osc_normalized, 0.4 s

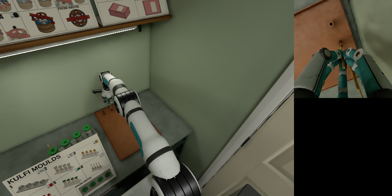R 835 -75 118, 13 3 -99, 23 -97 0, 10, tips 0 -12 147, 12 -4 147, 7 11 147, -8 11 147, -12 -4 147. Base. Camera 12 139 912, 59 -42 -69, -57 -82 0

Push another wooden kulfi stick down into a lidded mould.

[0.000, 0.000, 0.000, 0.000, 0.000, 0.000, 1.00, 0.000, 0.040, 0.001, -0.035, 0.015, 0.012, -0.028, -0.040, 0.015, 0.028, -0.037, 0.014, 0.040, 0.008, 0.011, 0.000, 0.000, 0.000]
